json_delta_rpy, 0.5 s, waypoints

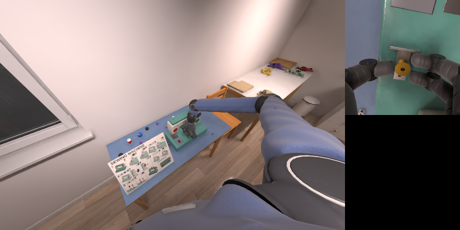R 687 -404 827, 2 -2 -100, 93 37 1, 23, tips 0 -24 158, 15 22 161, -15 22 160. Base. Head -20 45. Camera 133 -37 1745, 66 -24 -71, -34 -94 0

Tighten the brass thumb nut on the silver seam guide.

{"arm": {"position": {"x": 1.7, "y": -1.0, "z": -0.2}, "rotation": {"roll": -0.3, "pitch": 1.5, "yaw": 55.2}, "grip": 0.16, "thumb": {"thumb_x": 0.0, "thumb_y": 0.1, "thumb_z": 0.0}, "index": {"index_x": 0.0, "index_y": 0.6, "index_z": -0.5}, "middle": {"middle_x": 0.0, "middle_y": 0.3, "middle_z": -0.1}}, "base": {"forward": -0.1, "left": -0.1, "turn_left": 0.0}}
